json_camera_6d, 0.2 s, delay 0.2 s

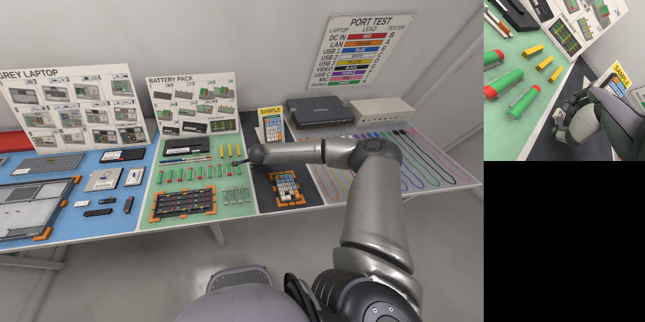R 42 10 732, 0 61 79, -2 -79 61, 6, tips 15 25 91, 15 50 92, 6 37 57, -8 34 51. Base. Head -8 52. Camera 621, 0 -61 -79
{"arm": {"position": [0.042, 0.010, 0.732], "rotation": [-1.000, 0.015, -0.015, -0.021, -0.789, 0.614], "gripper": 0.006, "thumb": [0.015, 0.025, 0.091], "index": [0.015, 0.050, 0.092], "middle": [0.006, 0.037, 0.057], "ring": [-0.008, 0.034, 0.051]}, "base": [0.000, 0.000, 0.000], "head": [-0.140, 0.909]}

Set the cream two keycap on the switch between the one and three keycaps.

{"arm": {"position": [0.119, 0.064, 0.677], "rotation": [-0.718, -0.547, 0.430, 0.696, -0.563, 0.446], "gripper": 0.000, "thumb": [0.015, 0.029, 0.089], "index": [0.016, 0.047, 0.091], "middle": [0.006, 0.037, 0.057], "ring": [-0.008, 0.035, 0.050]}, "base": [0.000, 0.000, 0.000], "head": [-0.139, 0.908]}
